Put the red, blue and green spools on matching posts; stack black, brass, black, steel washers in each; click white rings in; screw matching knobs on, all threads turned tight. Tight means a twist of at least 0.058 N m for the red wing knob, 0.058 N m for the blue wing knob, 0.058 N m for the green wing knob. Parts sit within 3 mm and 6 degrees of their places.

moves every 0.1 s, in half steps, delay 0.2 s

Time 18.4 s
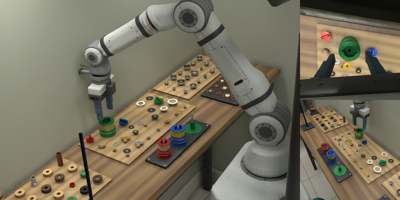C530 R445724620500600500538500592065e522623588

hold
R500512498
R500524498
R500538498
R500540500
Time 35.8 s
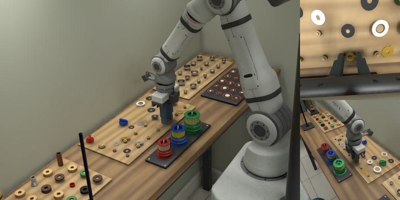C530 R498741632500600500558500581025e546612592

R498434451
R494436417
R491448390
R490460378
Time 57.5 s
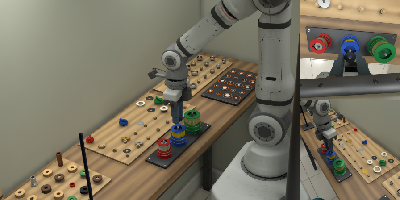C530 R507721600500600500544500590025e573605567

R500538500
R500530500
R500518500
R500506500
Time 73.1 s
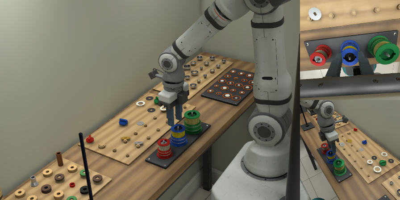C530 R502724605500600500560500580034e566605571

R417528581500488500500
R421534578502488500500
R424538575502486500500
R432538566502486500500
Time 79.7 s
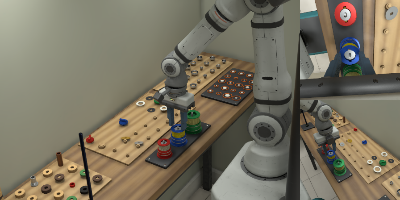C530 R507726601500600500421500561038e569605569

R462494590500556500500
R455510605500562500500
R453518611500566500500
R454524609500570500500
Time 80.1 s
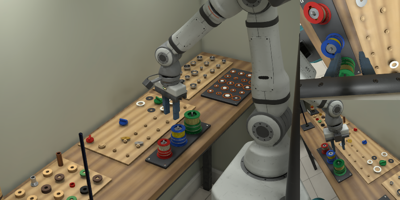C530 R500724617500600500447500585038e560606576

R454528609500572500500
R454532607500572500500
R455534603502570500500
R462532590502568500500
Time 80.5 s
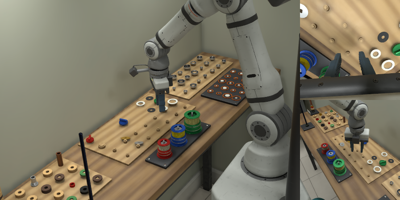C530 R491729638500600499493501600038e546612591

R469530573502564500500
R480524551502560500500
R488516530502554500500
R493508513500540502500
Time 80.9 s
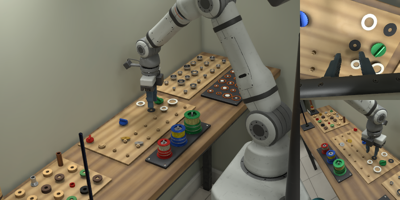C530 R485735653500600500533500595038e539618601

R497502505500520502500
hold
hold
hold
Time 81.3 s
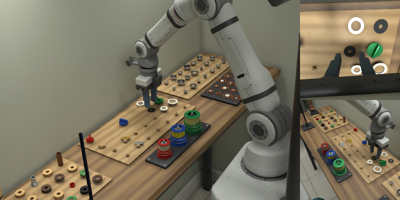C530 R484737655499600500554500584038e537620604

R500510498
R500520498
R500530500
R500532500
R500526500
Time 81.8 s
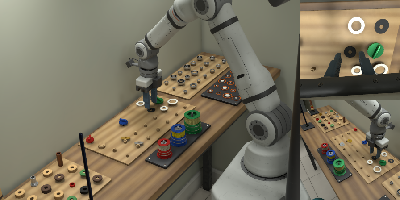C530 R484738655499600500553500585038e536621605

R500514500
R500506500
hold
hold
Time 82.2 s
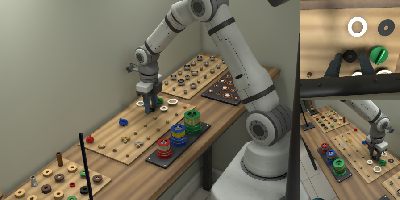C530 R484743655499600500553500585038e534623606

R500502500500500500490
hold
hold
hold
R500496500
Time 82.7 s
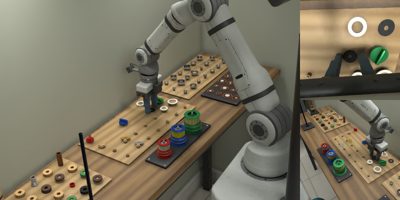C530 R484743655500600500553500585030e534623606

R500486500
R505466497
R510444492
R523428478
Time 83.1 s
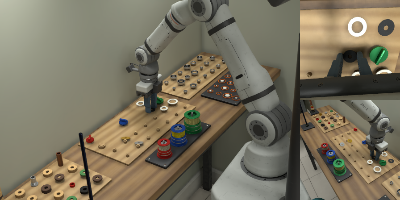C530 R484742655500600500553500585030e535622605

R541424457
R561430439
R571440429
R576454423
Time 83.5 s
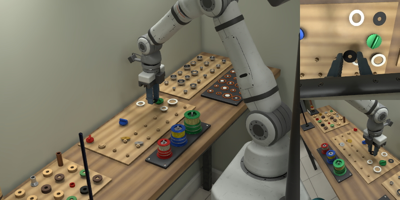C530 R490728649499600500553500585030e546613595

R579464420
R581474418
R579484420
R571492429
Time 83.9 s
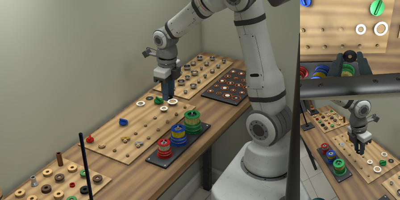C530 R503720636499600500553500585030e558607583

R558500442
R541504459
R525506474
R513504486
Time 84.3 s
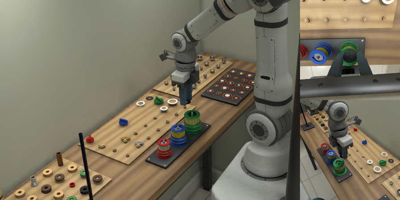C530 R517718622499600501553500585030e572605569

hold
hold
hold
R498510502
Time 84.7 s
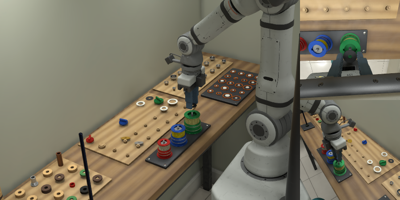C530 R521718618499600500553500585030e575604566

R498522502
R498536502
R500542500
R500534500
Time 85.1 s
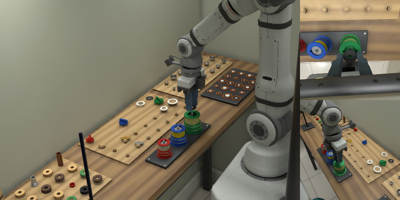C530 R520722618500600500553500585030e573605569

R500520500
R500506500
hold
hold
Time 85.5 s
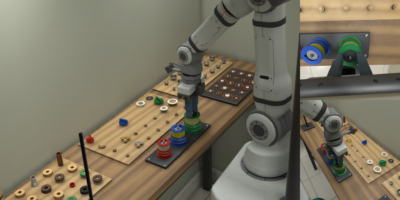C530 R520727618500600500553500585030e570605571

hold
R500500500500500500514
hold
hold
hold
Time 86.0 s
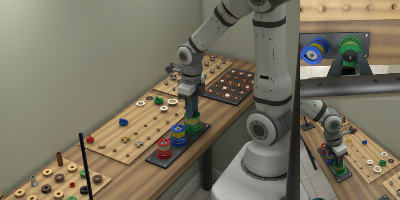C530 R520727618500600500553500585040e570605571

R500494500
R500482500
R488474500498510500500
R464470495494524499500
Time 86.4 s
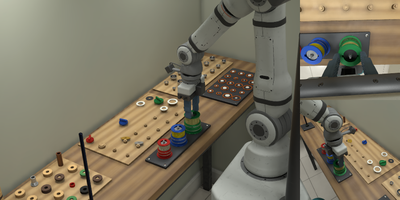C530 R520726618500600500553500585044e571605571

R433480491490538500500
R404494489488548500500
R389512486486554497500
R383522485484556497500
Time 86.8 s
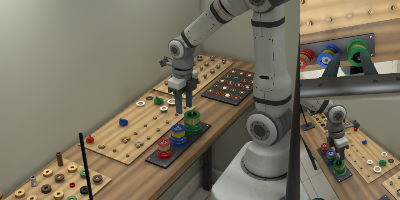C530 R509722617499600495571504570044e566605574

R383526485483558495500
R385528485483560495500
R386534488483562493500
R391536486485562491500
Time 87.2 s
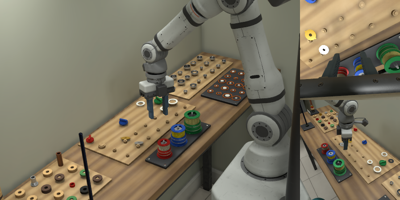C530 R485727614500599484593506536044e547610584

R402536489485558491500
R420532490485554491500
R446526493485550491500
R468516496486546489500
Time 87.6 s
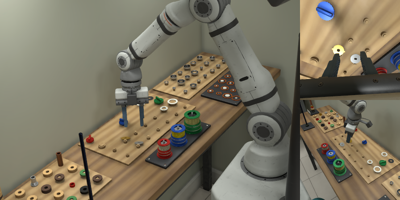C530 R468733612499597476600501501044e534616590

R484508497489534492500
hold
R500500500
R502500502500500500500
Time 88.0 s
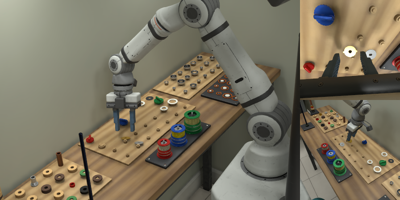C530 R461736611497595469596494473044e526622594

hold
R500502500
R499518494
R500532488498498500500
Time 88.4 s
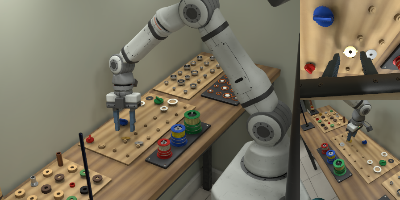C530 R461736611498595468596493473044e526622594

R500534488
R502524492
hold
hold
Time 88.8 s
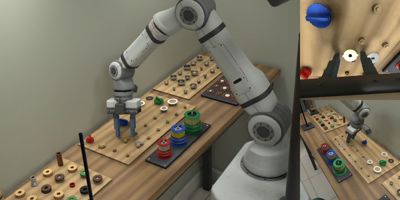C530 R461741609498595468596493474044e524623595

hold
R498502500
hold
hold
R498502498500500500489
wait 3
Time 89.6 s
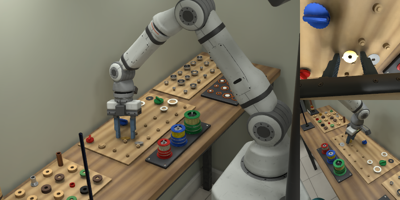C530 R461742609498595468596493473041e523624595

hold
hold
R502492500500500500497
R502474500500500500497
R510448502502492502500
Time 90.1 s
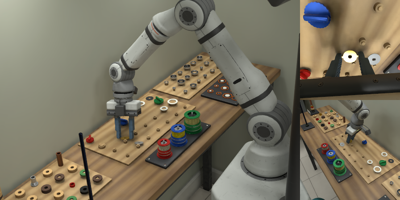C530 R461742609498595468596493474036e524624595

R524428503507478507500
R554426507510466510500
R583432512514458511500
R605448517514452511500
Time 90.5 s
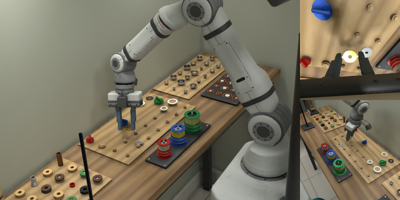C530 R464732610497595470598497483036e529620592

R615460519516446511500
R620472520516444509500
R622478520517442507500
R620486520517442505500
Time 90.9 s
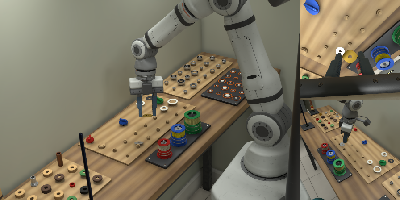C530 R485722613498598479598506516036e547610584

R618492519517442505500
R606500519516444503500
R587504515514446501500
R561508512514450501500
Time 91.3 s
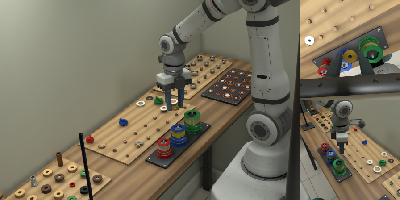C530 R511719617499600491581506558036e568605573

R537506507512456500500
R520504504510468500500
R506502501506484499500
hold
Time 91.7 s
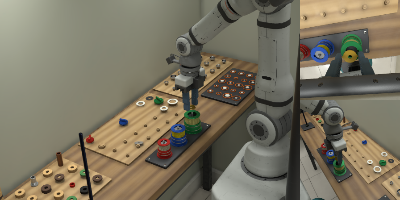C530 R520720619499600498562502578036e573605568

R500500500500500498500
hold
hold
R500508500500498500500
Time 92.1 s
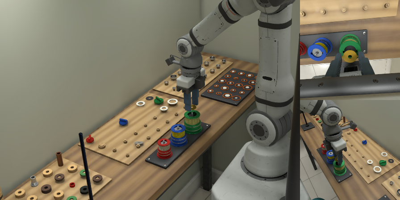C530 R520720619500600500559500581036e574605568

R500518500
R500530500500498500500
R500534500
R500528500
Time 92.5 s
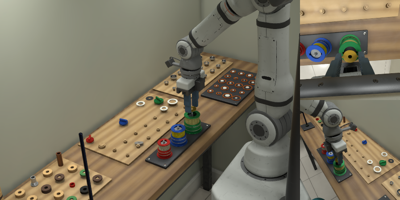C530 R520724619500600500558500582036e572605569

R500516500
hold
hold
R500502500500500500506
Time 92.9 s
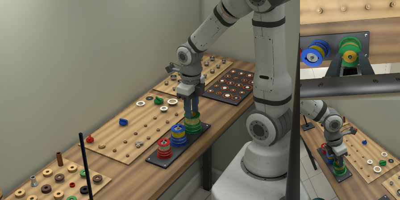C530 R520727619500600500558500582036e570605572

hold
hold
hold
R500500500
R500490500
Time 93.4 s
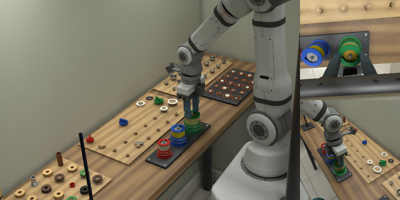C530 R520727619500600500558500582042e570605572

R500480502
R488472520
R473472542
R453486570
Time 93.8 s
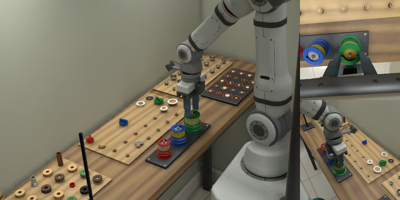C530 R520724620500600500558500582042e571605571

R444500589
R437512600
R437516600
R438520598500502500500
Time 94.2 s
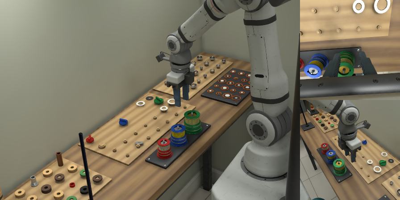C530 R509723636500600500558500582042e560607582

R436524597
R437526600
R438528598
R440530594502502502500
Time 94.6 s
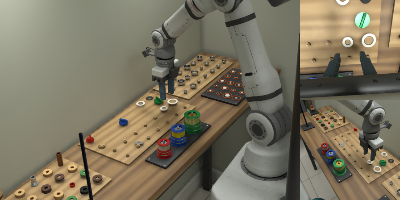C530 R497728656501600499558500581042e547614599

R444532587
R453530572
R464526556
R477518536
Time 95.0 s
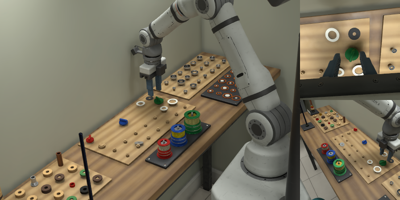C530 R486734673500600499559501581042e536625613

R488510520
R494504509
hold
hold
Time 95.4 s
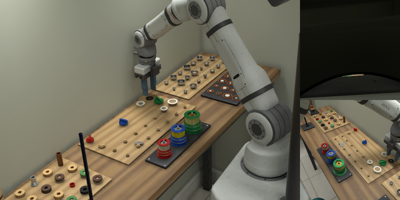C530 R482737678500600500559500581042e533629617

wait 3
R498508498
R498520498
R498530500
R500532500
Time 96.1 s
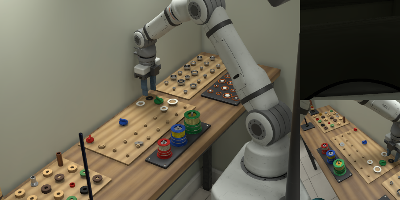C530 R482738678499600500559500581042e533630617

R500526500
R500516500
hold
R500502500
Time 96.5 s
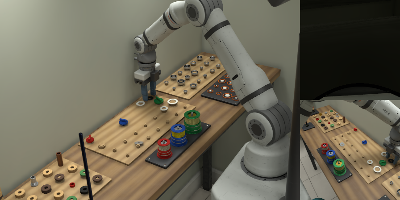C530 R482744678500600500559500581042e531632619

hold
hold
R500502500500500500487
hold
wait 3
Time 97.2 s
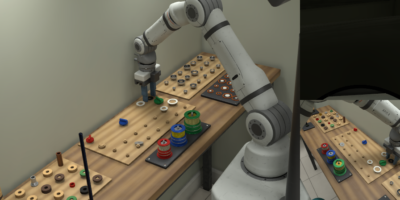C530 R482744678500600500559500581031e531632619

R502502500500500500497
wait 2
R500496500
R500484500
R503464495
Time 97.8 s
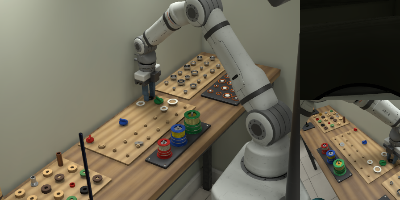C530 R482744678500600500559500581030e531632619

R511442484
R523430464
R541428437
R554436415
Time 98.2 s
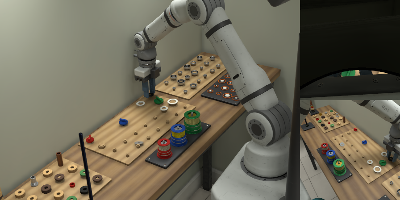C530 R483736676500600500559500581030e535626614

R562446404
R565458401
R567468397
R568476393
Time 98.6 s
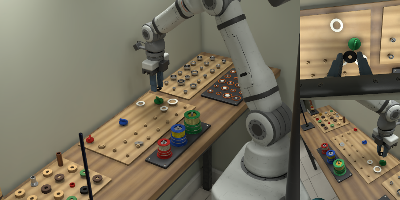C530 R494723660499600500559500581030e548614598

R568480393
R568486395
R565492397
R559498408
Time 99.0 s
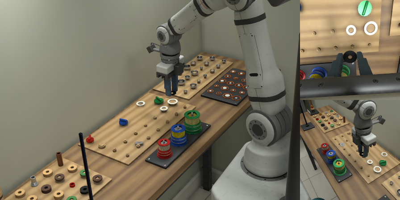C530 R507718639499600501559500581030e562606580

R549502426
R535504448
R521506467
R509504484
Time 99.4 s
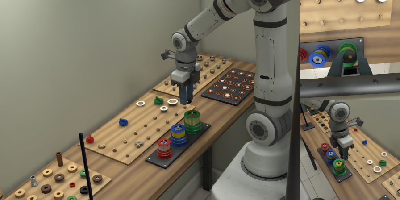C530 R517718623499600501559500581030e572605570

hold
hold
hold
R500510500
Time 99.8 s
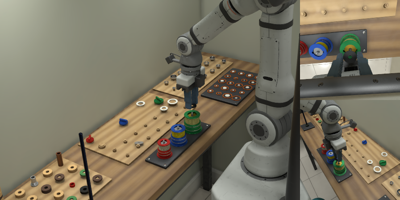C530 R520719618500600500559500581030e575604567

R500522502
R500534502
R498540502
R498532500
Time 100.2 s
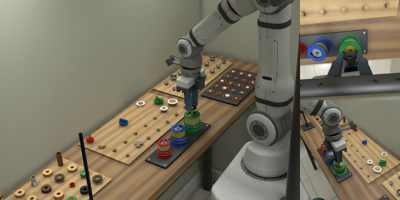C530 R520723619500600500559500581030e572605569

R500520500
hold
hold
R500500500
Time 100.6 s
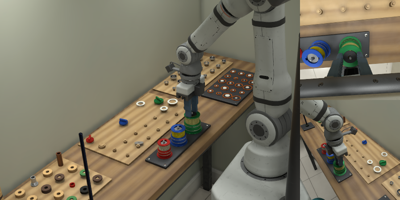C530 R520727619500600500559500581030e570605572

hold
hold
R500500500500500500509
hold
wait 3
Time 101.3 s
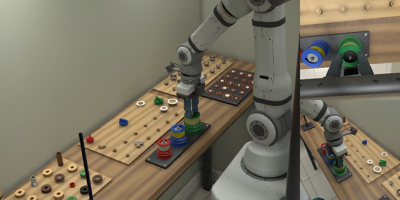C530 R520727619500600500559500581039e570605572

hold
R500494500
R500482500
R487474495498510500500
R464472487492526500500
R433484477485542501500
